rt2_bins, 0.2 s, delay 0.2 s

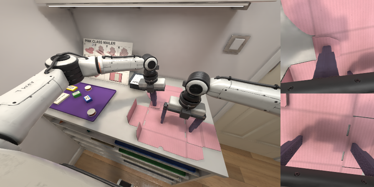R 429 -77 15, 0 0 -100, -4 -100 0, 127. L 530 52 21, 0 -21 -98, 0 -98 21, 0. Base. Head 17 43. Camera 148 25 451, 70 22 -68, 30 -95 0

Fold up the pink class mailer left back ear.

0 128 128 128 128 128 128 0 99 133 137 126 129 128 255 128 128 128 128 128
